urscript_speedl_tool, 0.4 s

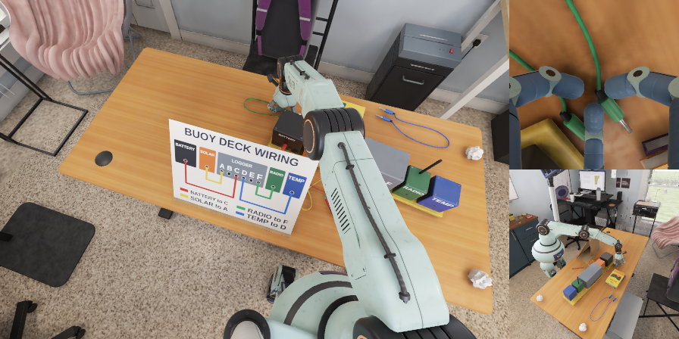R 118 805 620, 3 99 14, 98 -5 17, 21, tips 0 -18 133, 16 9 132, -16 9 133. Base. Head 17 66. Camera 817, 0 92 40, 100 0 0

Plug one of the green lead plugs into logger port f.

speedl(in_tool([-0.003, 0.001, 0.014, 0.00, 0.00, 0.00]), a=5)
rq_move(218)
set_thumb([0.000, 0.000, 0.000])
set_index([0.000, 0.000, 0.000])
set_middle([0.000, 0.000, 0.000])
set_base([0.000, 0.000, 0.000])
set_head([0.00, 0.00])
